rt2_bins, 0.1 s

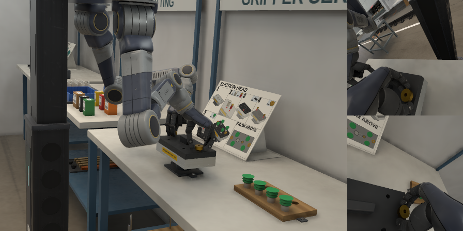R 355 -157 121, 0 1 -100, 92 -40 0, 28, tips 15 24 125, 23 66 125, 6 67 126, -9 43 56, -22 42 51. L 356 39 121, 0 1 -100, 69 72 0, 28, tips 13 -26 124, 25 -69 126, 6 -69 126, -9 -42 56, -22 -41 51. Base. Camera -359 -1336 514, 45 87 -21, 89 -45 6

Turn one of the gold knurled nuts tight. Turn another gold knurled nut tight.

0 128 128 128 128 128 167 153 128 128 128 128 128 128 128 128 128 127 129 130 129 127 129 128 128 128 127 127 168 154 129 128 128 128 128 128 128 127 128 127 128 130 129 129 130 128 128 128
